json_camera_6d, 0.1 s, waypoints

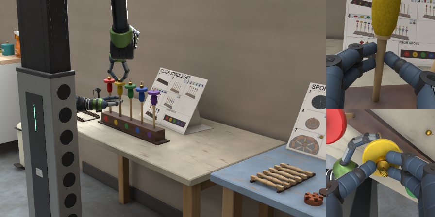R -224 -153 2377, 4 96 26, 99 -1 -13, 12, tips 0 -14 144, 12 15 146, -12 15 146. L -227 -40 2404, 84 -15 53, 55 22 -81, 7, tips 0 12 145, 12 -12 146, -12 -12 145. Base. Camera 740, 0 -96 -26
{"right": {"position": [-0.224, -0.153, 2.377], "rotation": [0.121, -0.264, 0.957, 0.992, -0.008, -0.127], "gripper": 0.012, "thumb": [0.000, -0.014, 0.144], "index": [0.012, 0.015, 0.146], "middle": [-0.012, 0.015, 0.146]}, "left": {"position": [-0.227, -0.040, 2.404], "rotation": [-0.005, -0.964, -0.267, 0.546, 0.221, -0.808], "gripper": 0.007, "thumb": [0.000, 0.012, 0.145], "index": [0.012, -0.012, 0.146], "middle": [-0.012, -0.012, 0.145]}, "base": [0.000, 0.000, 0.000]}

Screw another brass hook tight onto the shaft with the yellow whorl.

{"right": {"position": [-0.225, -0.153, 2.377], "rotation": [-0.375, -0.247, 0.894, 0.927, -0.129, 0.353], "gripper": 0.010, "thumb": [0.000, -0.012, 0.144], "index": [0.012, 0.012, 0.145], "middle": [-0.012, 0.012, 0.146]}, "left": {"position": [-0.228, -0.039, 2.405], "rotation": [-0.004, -0.964, -0.265, 0.429, 0.238, -0.872], "gripper": 0.000, "thumb": [0.000, 0.001, 0.140], "index": [0.012, -0.003, 0.143], "middle": [-0.012, -0.001, 0.141]}, "base": [0.000, 0.000, 0.000]}
